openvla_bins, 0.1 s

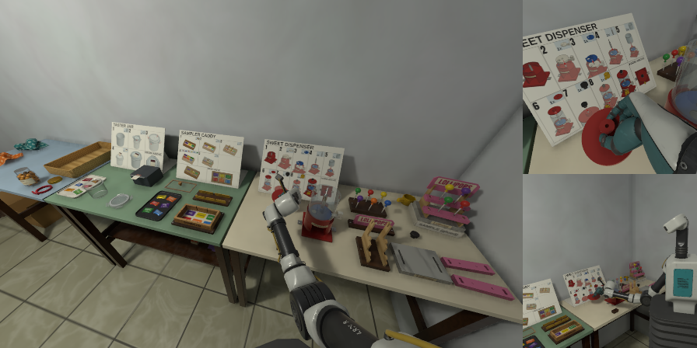R 112 102 858, -36 19 91, 87 -28 40, 16, tips 15 25 124, 15 67 126, 7 45 63, -10 43 56, -22 42 51. Base. Camera 681, 1 -81 -59

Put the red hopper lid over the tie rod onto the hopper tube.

131 117 108 128 132 131 2 128 130 128 128 126 128 128 128 128 128 128 128 128 128 128 128 128 128
